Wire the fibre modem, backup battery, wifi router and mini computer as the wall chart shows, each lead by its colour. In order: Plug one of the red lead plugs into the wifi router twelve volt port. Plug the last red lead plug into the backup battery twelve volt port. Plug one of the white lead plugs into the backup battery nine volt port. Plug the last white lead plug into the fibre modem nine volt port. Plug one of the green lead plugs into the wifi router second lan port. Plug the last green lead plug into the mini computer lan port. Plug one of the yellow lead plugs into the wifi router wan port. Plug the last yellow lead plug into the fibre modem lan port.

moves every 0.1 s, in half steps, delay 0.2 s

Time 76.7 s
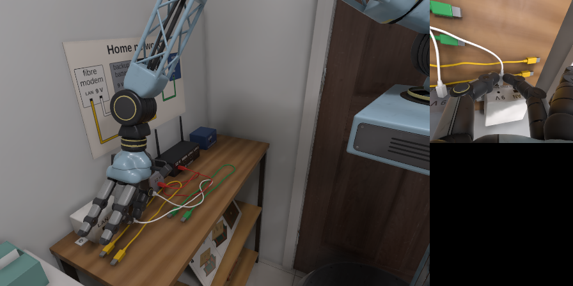C525 R441611379489597478463476410004t500484675i530623659m500512677r470622659e516450404

R490500506
R490498506
R491500505
R491500505
R493500504
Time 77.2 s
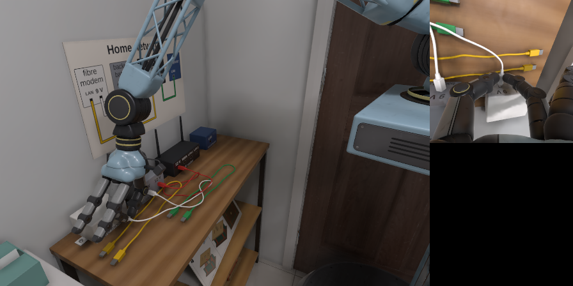C525 R437611381489597478462476411004t500485675i530623659m500512677r470622659e514452404

hold
hold
hold
R490500504500502500500
R485500507500504500500
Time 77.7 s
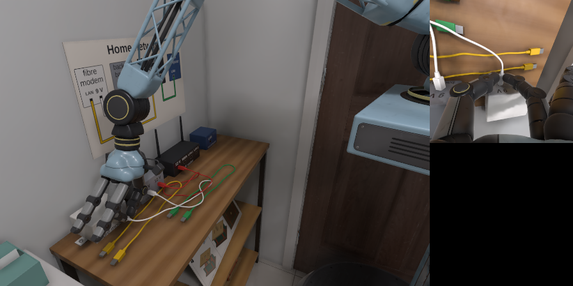C525 R436611381489597478462476411004t500485675i530623659m500512677r470622659e514453405

R484500509
R484500509
R485500507
hold
hold
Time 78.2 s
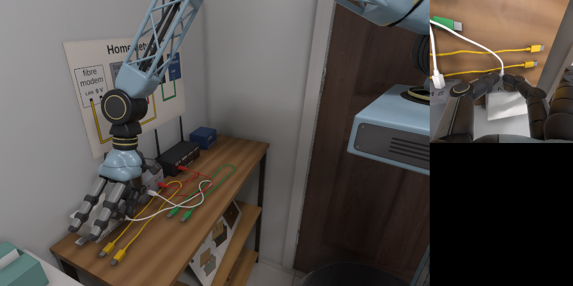C525 R435611382490597478460476412004t500485675i530623659m500512677r470622659e514454404

hold
hold
R495500504
R498500501
R502500499
R504500499
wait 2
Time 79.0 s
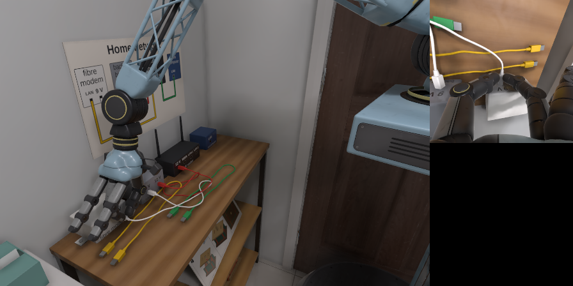C525 R435611382489597479460476412004t500485675i530623659m500512677r470622659e514453404

Rt500519491i500504497m500471485r500504496
Rt500507497i500501499m500489496r500502499
R500500500t500499500i500499500m500500501r500501500
Rm500501500
R500500500t500499500i500498502
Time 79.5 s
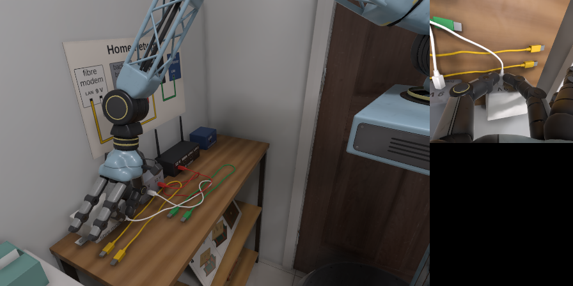C525 R435611382489597479460476412005t500484675i530624657m500513677r470623659e514453404

Ri500501500m500500499r500499501
Rt500498499m500502499
Rt500494500m500506500r500501499
Rt500492500i500500499m500508500
Rt500494501m500506501r500502498
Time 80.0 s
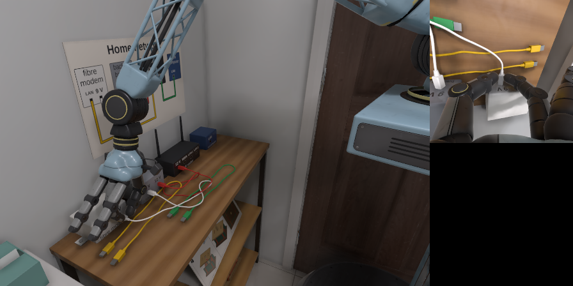C525 R435611382489597479460476412010t500482675i530623658m500515677r470622659e514453404

R503496500t500498501i500502498
R516478497500496500500i500505496
R532462494502488499500i500505496r500503497
R548460501504466499500i500504496e527458501
R559474510509444498500r500504496e522468507
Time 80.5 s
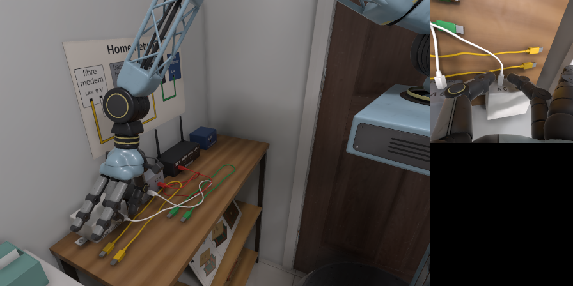C525 R437609381489597478462476411023t500476676i530622659m500522678r470622660e515452404

R557488517511430498500e516480513
R550492518511428498500i500504496e510488512
R546498516511428498500i500503497e507492508
R541500514511428501500e507492505
R542500512511428501500e508488501
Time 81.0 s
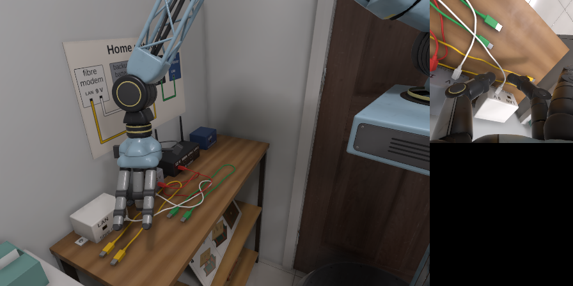C525 R450604384500599483510483402022t500476676i530621660m500522678r470622660e520444407

R542500512511428504500i500503497e510486499
R542500512510428505500e511482501
R544502515510430505500i500503497
R547502515508430506500
R549504513507430508500i500503497
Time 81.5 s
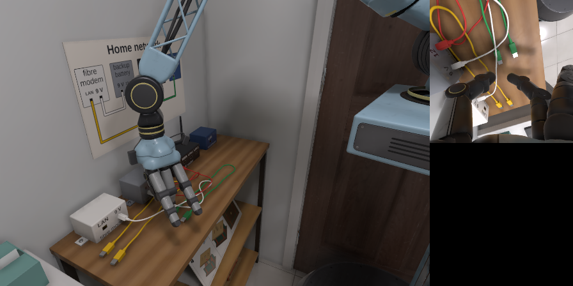C525 R461604387504600494567493426022t500476676i530619662m500522678r470622660e523441408

R550508515505438509500i500503497
R550510515504448507500i500503497
R544512515504460505500i500503497
R535508512503470503500
R519506507501484502500i500505496
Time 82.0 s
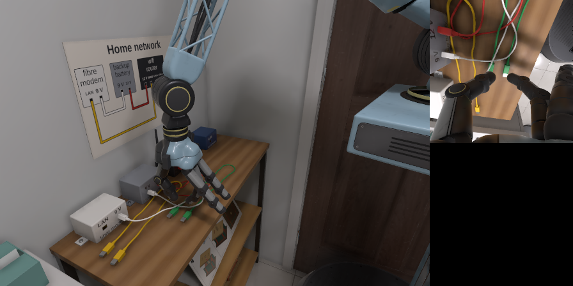C525 R473606391499600500596501471022t500476676i530617664m500522678r470622660e527436410

R508502503
hold
Ri500505496
Ri500505496
R499506498
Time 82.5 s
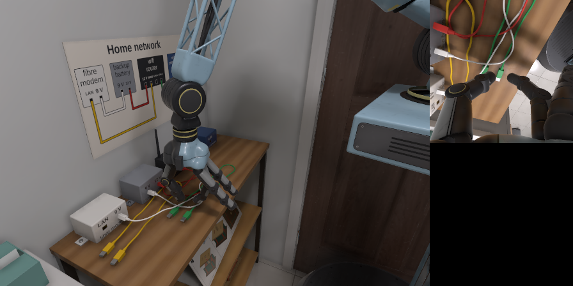C525 R476607392498600501598502481022t500476676i530620661m500522678r470622660e528435410

R498518494500502500500
R499530493i500502498
R499538493500504500500
R498534494
R499528496
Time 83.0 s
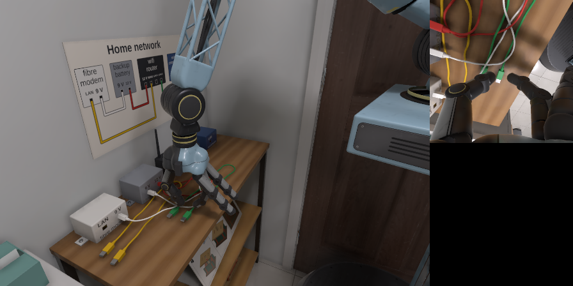C525 R476611391498600501598502480022t500476676i530623659m500522678r470622660e526437409

R497520500
R501514502
R500510500
hold
hold
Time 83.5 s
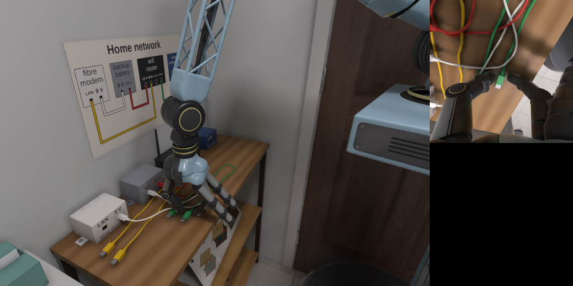C525 R476617390498600501598502479022t500476676i530623659m500522678r470622660e521442407

Rm500500501
hold
Rt500499500
R500504500
hold
hold
R500502500m500501501
R500500500
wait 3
Rt500503500i500502498m500497500r500503497
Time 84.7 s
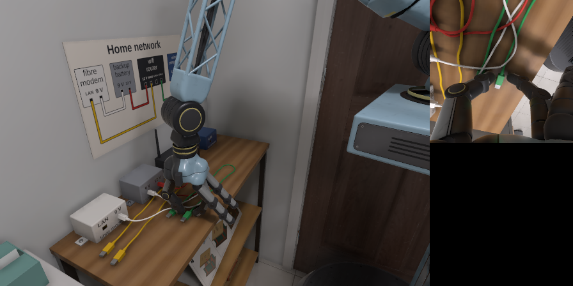C525 R476617390498600501598502479022t500476676i530623659m500521678r470622660e521442407

Rt500505500m500495500
hold
Rt500505500m500495500
Rt500505500m500495500
Rt500501500m500499500
Rt500503499i500501499m500495498r500503498
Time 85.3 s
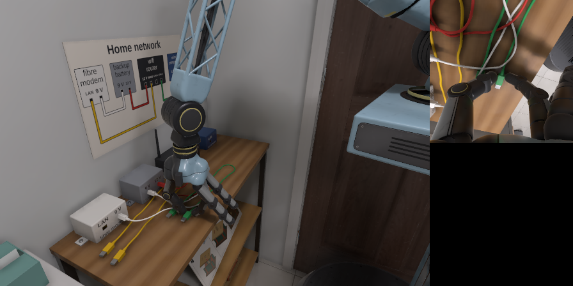C525 R476617390498600501598502479014t500480676i530622659m500517678r470621660e521442407

Rt500505498i500498502m500490496r500499501
Rt500507497i500494505m500488495r500494505
Ri500492507r500492506
R500498500t500508497i500491507m500489496r500491507
Ri500493505r500492505
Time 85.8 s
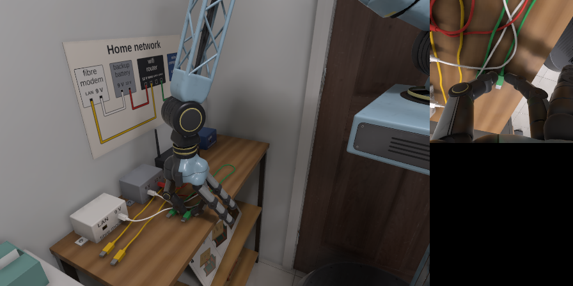C525 R476617390498600501598502479011t500481676i530618663m500515677r470619662e521442407

R503494497i500495504r500492505
R510492494r500492505
R516488491r500492505
R522486489r500492504
R521480490e517478486
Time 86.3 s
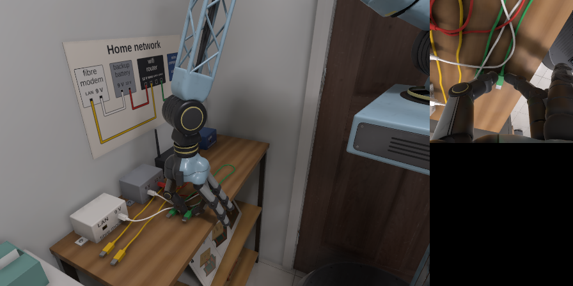C525 R477616390498600501598502479010t500482676i530608670m500515677r470606671e522441407

R519474491e519474489
R515472495r500495502e520476496
R509474498
R504482499
R502490499
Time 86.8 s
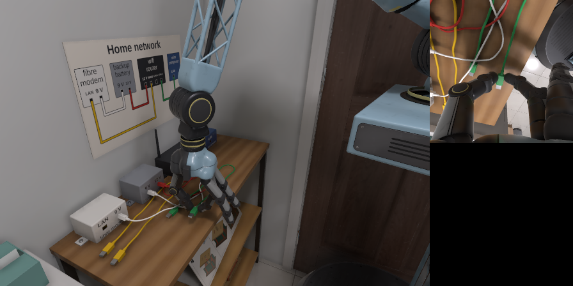C525 R481610387498600501598502479010t500482676i530606671m500515677r470597675e526436404

hold
hold
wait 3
R500482503500508500500t500509496m500487495
R501466507500518500500t500514494m500479491r500501500
R503464516500540500500t500515494m500478491
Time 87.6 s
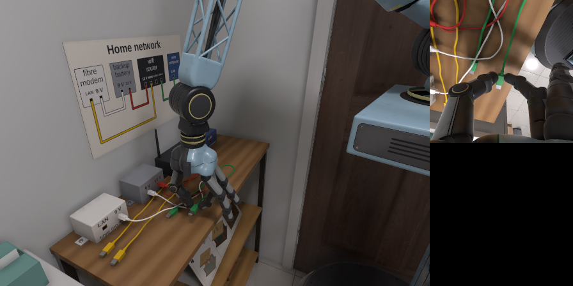C525 R482608387498600501598502479010t500482676i530606671m500515677r470595676e528434404

R505478524499562498500r500499500
R504490529497576500500
R503494531498578501500
R506496534500578500500
R506496537500578500500e503492482
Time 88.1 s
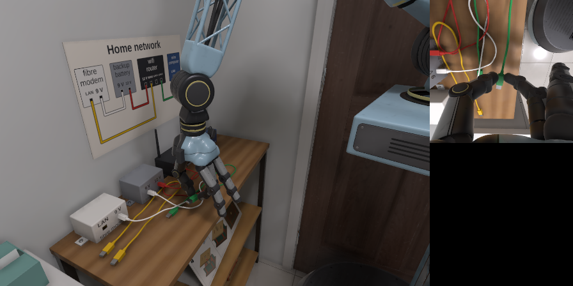C525 R482602391498600501582502443009t500482675i530606671m500515677r470594676e532429404

R507496547499578498500e504494489
R509496556500576500500e503494497
R509498572500576500500e505498512
R512500585500574500500e506498522
R514500599500566500500e507502539
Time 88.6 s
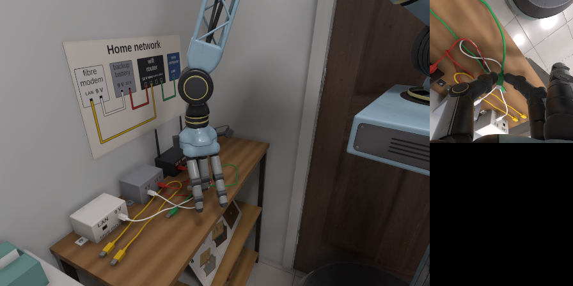C525 R484601402499600501527501404009t500482675i530606671m500515677r470594676e533427401

R515498609500554500500e509502550
R516500616500536500500e511504562
R516500616500522500500e514506568
R517502615500512500500e516508571
R516506613500508500500e516512571
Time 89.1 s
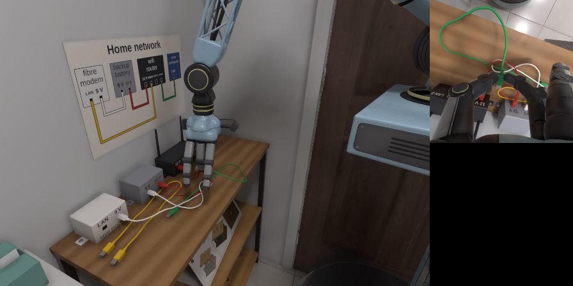C525 R487601426499600501475501403009t500482675i530606671m500515677r470594676e535427411

R516516613e510520573
R515526609501504502500
R505532594
R495534573
R484530548
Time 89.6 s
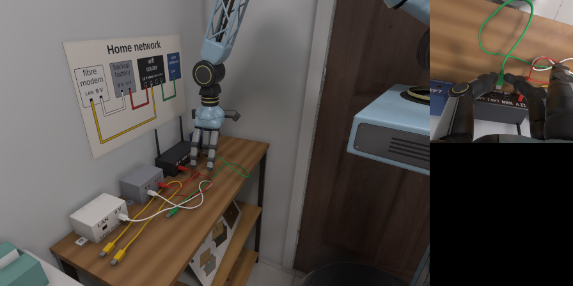C525 R492604454499600501469501405009t500482675i530606671m500515677r470594676e539432430

R478524530
R482512510
hold
hold
R501498502
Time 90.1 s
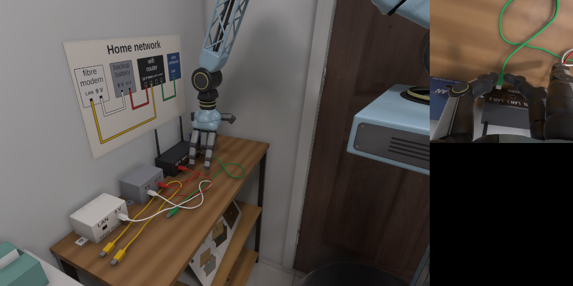C525 R489611466499600501468501405009t500482675i530606671m500515677r470594676e536439438

hold
hold
hold
hold
Ri500504498m500479490r500505498
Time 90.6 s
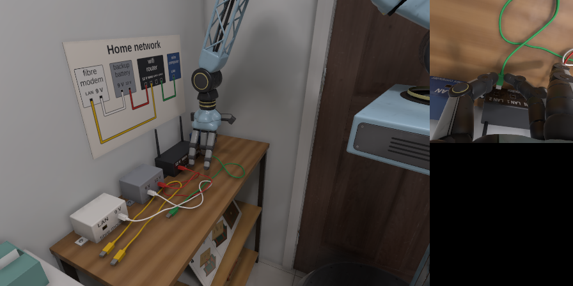C525 R489611466499600502468501405009t500482675i530606671m500515677r470594676e536439438

Rr500510495
hold
Ri500506496r500509495
Ri500508495r500509494
Rr500509494
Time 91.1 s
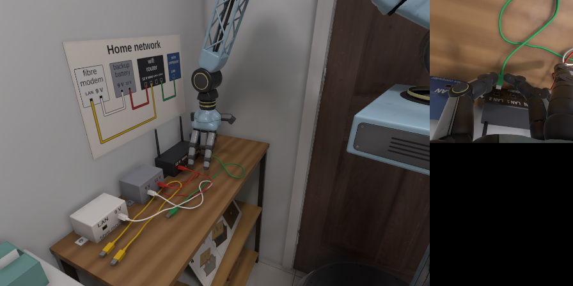C525 R489611466499600502468501405009t500482675i530609669m500514677r470603672e536439438

Rr500509494
Ri500503497r500509494
hold
hold
R490500506499502498500
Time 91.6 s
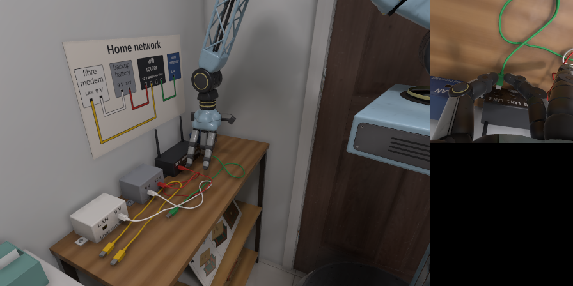C525 R489611466499600502468501405009t500482675i530615665m500514677r470616663e536439438

R479500510
R476500512500502500500
R484500509
R490498506
R493500504
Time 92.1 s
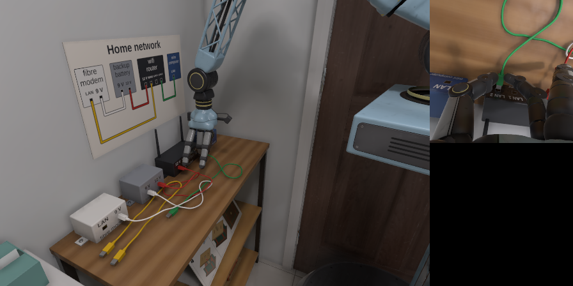C525 R485611468499600501467501406009t500482675i530613667m500514677r470618662e535441439

R493500504
R494500502
hold
R497500503
hold
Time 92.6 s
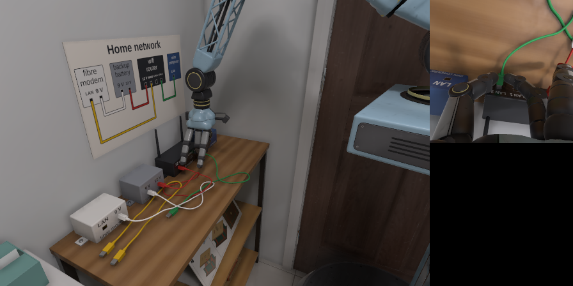C525 R484611469499600501467501406009t500482675i530613667m500514677r470618662e535442439

hold
R493498504
R488498505
R487498506
R487500506
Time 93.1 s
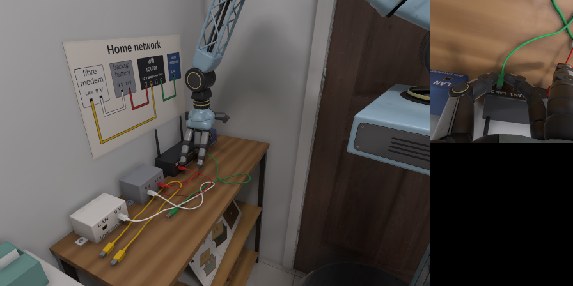C525 R483611469499600501467501406009t500482675i530613667m500515677r470618662e535442439

R494500502
R497498500
R499498498
hold
hold
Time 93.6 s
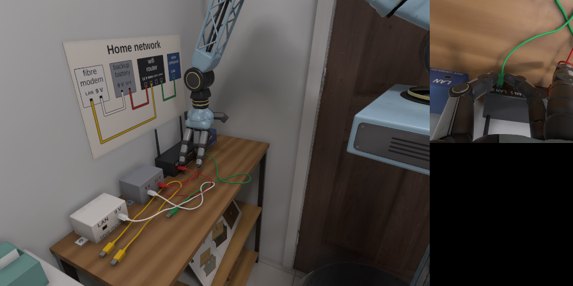C525 R483611469499600501467501406009t500482675i530613667m500515677r470618662e534442439

Rt500507498i500502499m500489496r500502498
Rt500501500i500501500m500499500r500499500
Rt500499500m500501500r500499500
Rr500499501
Rt500499499m500500499
Rt500499499m500500499
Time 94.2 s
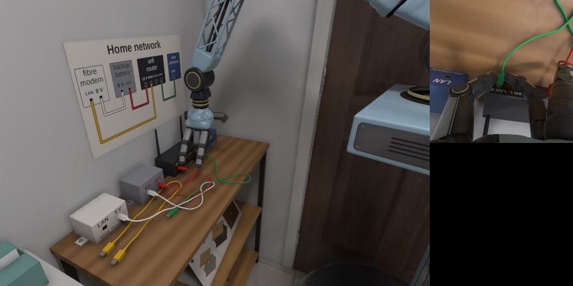C525 R482610469499600501467501406012t500481676i530613667m500517678r470617662e534442439

Rm500501499
Rt500499500m500501500
R507502499496502501500
R517504496487502503500
R523506496478504506500e542506567
R521510497469506511500i500503498r500502499e550516586
R513510500469504511500i500507494m500501500r500504497e545520580
Rr500505496e530516553
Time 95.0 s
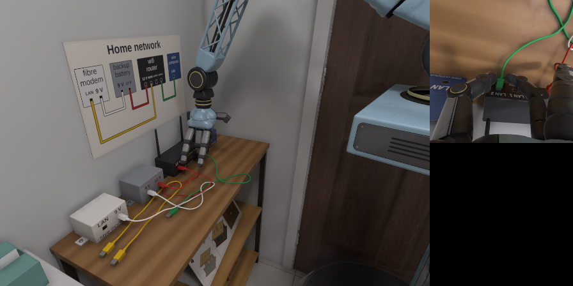C525 R485611468497600494465494406015t500479675i530612667m500518677r470618662e539442446

R500500500491500502500i500508493r500504497
Ri500507494r500503498
Rr500502499
Ri500503497
Rt500499501
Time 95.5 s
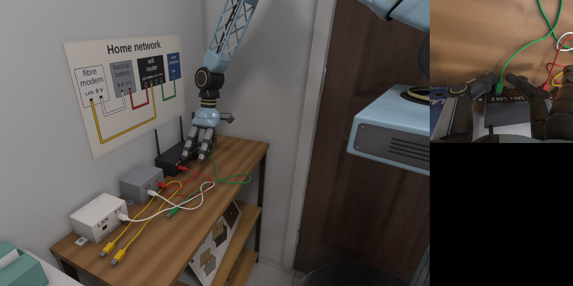C525 R486612468492598481464479409016t500479675i530621660m500519678r470624658e545445456

Ri500501499
Rt500502500i500501499m500498500
Rt500505500m500496501r500501499
hold
Rt500505500m500496500
Rt500505500m500494500
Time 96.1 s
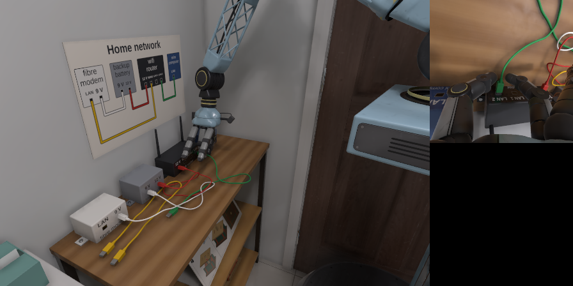C525 R486612468492598481464479409014t500480676i530624657m500517678r470624658e545445457

Rt500505500m500494500
Rt500505500m500495500
Rt500504498i500500501m500494497r500501499
Rt500514494i500497503m500479490r500498501
Rt500522489i500493506m500466481r500495504
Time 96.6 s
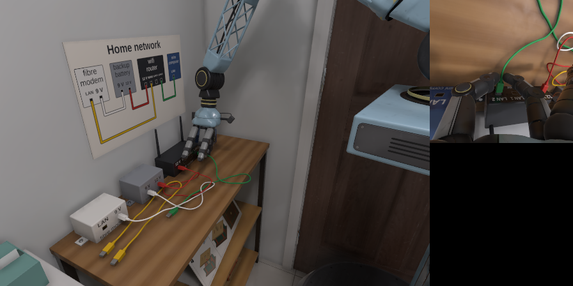C525 R486612468492598481464479409003t500486676i530624657m500512679r470623658e545445457

R497498500t500526486i500493506m500461476r500492506
R493496501t500526486i500492506m500461476r500493505
R487496503i500492506m500461476r500495503
R482496507t500528485i500492506m500459474r500499501
R481498509i500492505r500501499
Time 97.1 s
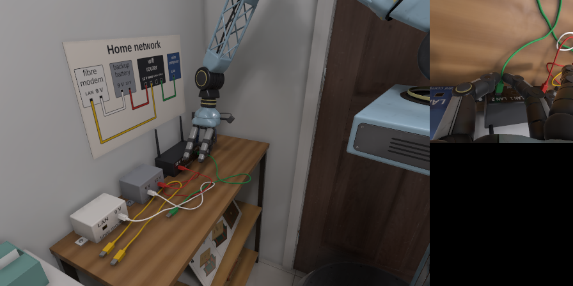C525 R486612468492598480464479409000t500487676i530618663m500511678r470611668e545445456

R479498510i500492505
R478498511i500492505
R481496509i500492505r500503498
R481496509i500492505
Ri500494503
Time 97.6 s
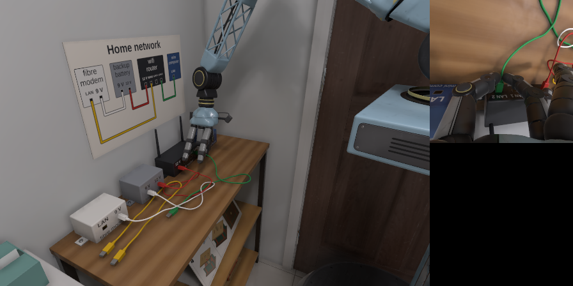C525 R485612469493598480464479409000t500487676i530606671m500511678r470603673e544447456

Ri500497501
hold
Ri500498501
Ri500497501
R487496503
R494496500
R500496497
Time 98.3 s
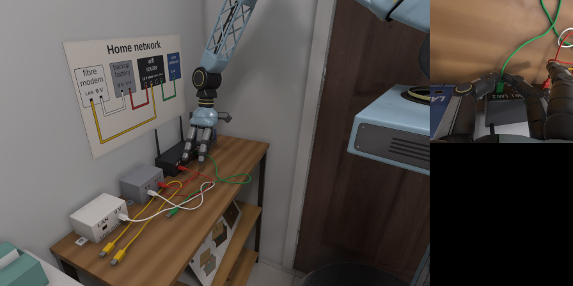C525 R484612469493598480464479409000t500487676i530596676m500511678r470604673e544447456

R502496496
hold
hold
hold
Rt500525486i500502499m500462476r500505496
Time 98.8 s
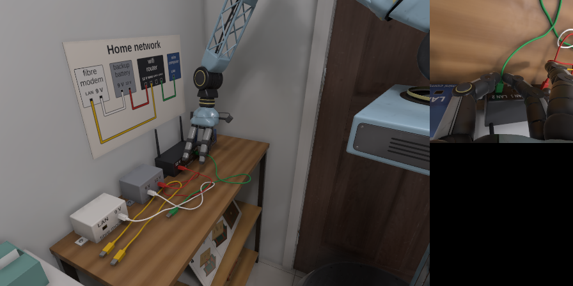C525 R485612468492598481464479409000t500487676i530594676m500510678r470604673e544446456

Rt500513493i500513493m500478488r500510493
Rt500496499i500521488m500501498r500518487
Rt500489500i500523486m500511500r500516488
Rt500489500i500520486m500513500
Rt500489500m500512501r500505496
Rt500496501m500505501r500505496
